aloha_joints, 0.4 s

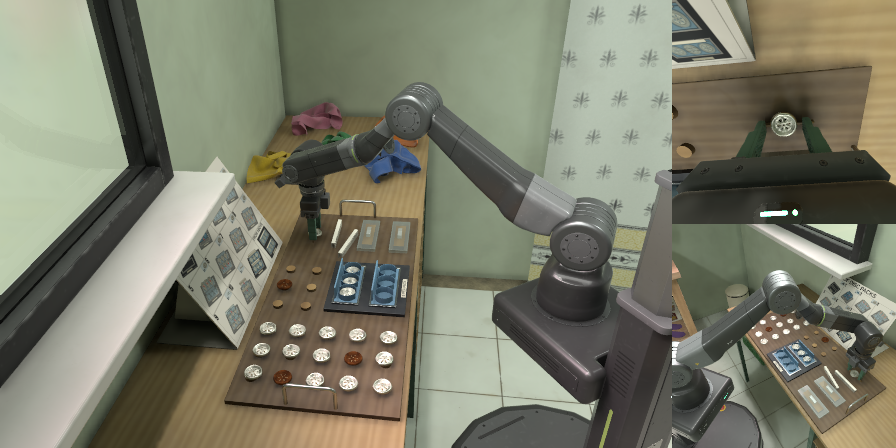R joints -37 67 47 0 66 -18, 645 363 33, 0 0 -100, 82 -57 0, 52. Torso joints 434. Base. Camera -664 884 938, 77 -35 -53, -44 -90 -5
[-0.649, 1.163, 0.829, 0.002, 1.147, -0.312, 0.47, 0.434, 0.000, 0.000, 0.000]

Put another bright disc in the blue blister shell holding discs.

[-0.650, 1.165, 0.826, 0.002, 1.150, -0.311, 0.32, 0.434, 0.000, 0.000, 0.000]
